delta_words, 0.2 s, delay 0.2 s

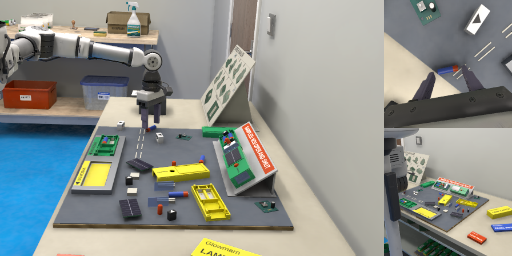R -122 483 1399, 0 100 0, -50 0 -86, 61. Base. Camera 1346, 2 33 94, 100 -5 0

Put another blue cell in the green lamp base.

R left 3 down 9 away 1 tipaway 0
